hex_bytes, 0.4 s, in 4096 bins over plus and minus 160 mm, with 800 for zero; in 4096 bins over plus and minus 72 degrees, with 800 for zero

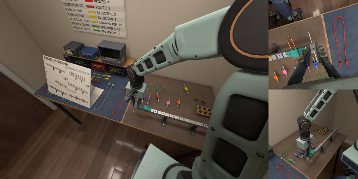R 10 560 327, 0 100 0, -95 0 31, 19. Head 33 52. Camera 675, 0 78 62, 100 0 0

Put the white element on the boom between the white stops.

7FF7FD804800800800CA2800800
